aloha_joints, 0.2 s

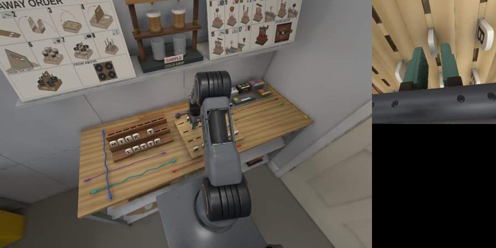R joints 16 50 96 0 34 -107, 526 -130 78, 1 0 -100, 100 2 1, 21. Torso joints 543. Base. Camera 10 138 804, 57 -24 -79, -38 -92 0
[0.273, 0.866, 1.670, 0.005, 0.600, -1.864, 0.23, 0.543, 0.000, 0.000, 0.000]

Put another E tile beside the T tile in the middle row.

[0.275, 0.913, 1.658, 0.005, 0.566, -1.866, 0.23, 0.543, 0.000, 0.000, 0.000]
